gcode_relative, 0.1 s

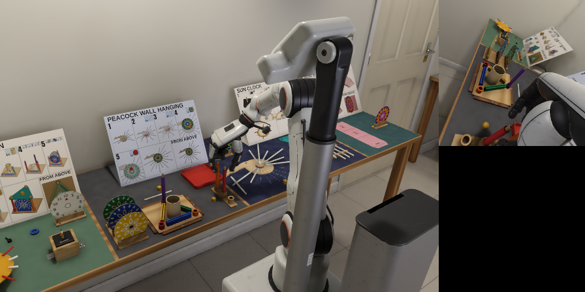R 582 -89 143, 2 4 -100, 34 94 5, 26, tips 21 33 177, 22 99 178, 9 62 105, -14 57 94, -30 55 85. Base. Camera -440 625 923, 73 -49 -48, -55 -84 2

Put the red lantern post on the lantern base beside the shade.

G91 G1 X0.1 Y0.1 Z-4.7
